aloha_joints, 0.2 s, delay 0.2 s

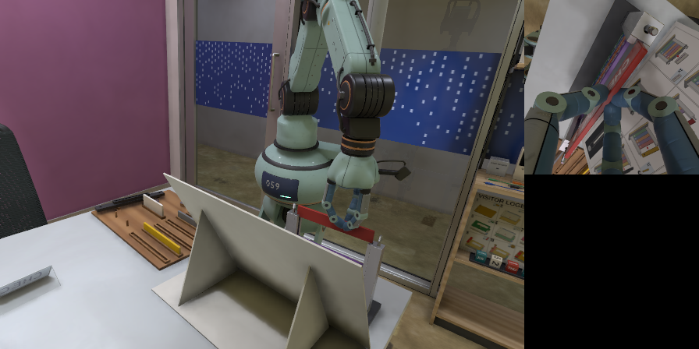R joints -37 34 91 -3 51 45, 414 332 195, -5 2 -100, 99 -11 -5, 1, tips 0 -12 146, 4 5 145, -7 5 143. Torso joints 282. Base. Camera 994 461 491, -82 -47 -34, -52 85 7
[-0.644, 0.588, 1.582, -0.048, 0.896, 0.786, 0.01, 0.000, -0.012, 0.146, 0.004, 0.005, 0.145, -0.007, 0.005, 0.143, 0.282, 0.000, 0.000, 0.000]

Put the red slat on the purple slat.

[-0.643, 0.599, 1.588, -0.049, 0.878, 0.786, 0.05, 0.000, 0.007, 0.135, -0.013, -0.010, 0.131, 0.010, -0.005, 0.131, 0.282, 0.000, 0.000, 0.000]
